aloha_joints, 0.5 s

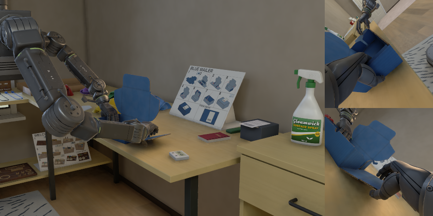R joints 6 41 -28 84 -47 21 82, 526 -213 42, 48 39 -79, 61 50 62, 40, tips 13 13 104, 18 66 105, 3 65 105, -10 66 102, -23 68 92. L joints 82 29 -131 78 -30 21 99, 503 99 21, 0 0 -100, -15 99 0, 4, tips 14 -31 103, 21 -47 105, 4 -47 104, -10 -47 101, -23 -73 92. Torso joints 796. Base. Camera -226 -1433 478, 55 81 -21, 83 -56 0
[1.432, 0.502, -2.284, 1.358, -0.529, 0.369, 1.730, 0.04, 0.014, -0.031, 0.103, 0.021, -0.047, 0.105, 0.004, -0.047, 0.104, -0.010, -0.047, 0.101, -0.023, -0.073, 0.092, 0.107, 0.720, -0.487, 1.475, -0.819, 0.363, 1.428, 0.50, 0.013, 0.013, 0.104, 0.018, 0.066, 0.105, 0.003, 0.065, 0.105, -0.010, 0.066, 0.102, -0.023, 0.068, 0.092, 0.796, 0.000, 0.000, 0.000]

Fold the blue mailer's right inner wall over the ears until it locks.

[1.435, 0.504, -2.285, 1.362, -0.529, 0.368, 1.730, 0.00, 0.013, -0.056, 0.091, 0.016, -0.030, 0.096, 0.004, -0.039, 0.100, -0.010, -0.044, 0.099, -0.023, -0.073, 0.093, 0.679, 0.946, -1.069, 1.640, -1.187, 0.513, 2.087, 0.50, 0.013, 0.013, 0.104, 0.018, 0.066, 0.105, 0.003, 0.065, 0.106, -0.010, 0.066, 0.102, -0.023, 0.068, 0.092, 0.796, 0.000, 0.000, 0.000]
